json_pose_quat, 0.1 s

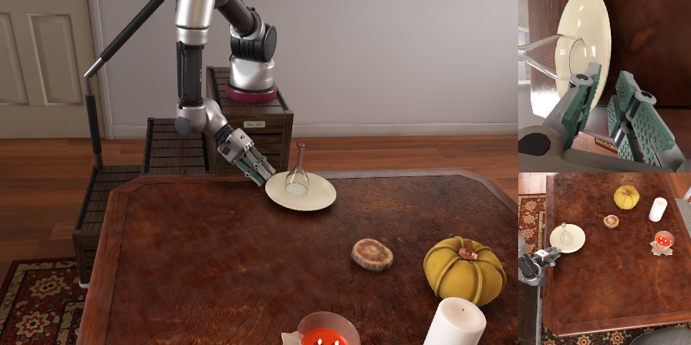R 244 -479 31, 68 -49 -56, -45 32 -83, 20. Camera 15 -1547 695, 17 84 -52, 99 -16 7
{"arm": {"position": [0.244, -0.479, 0.031], "rotation": [0.215, -0.402, 0.785, -0.419], "gripper": 0.020}}

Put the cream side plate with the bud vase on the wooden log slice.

{"arm": {"position": [0.244, -0.479, 0.025]}}
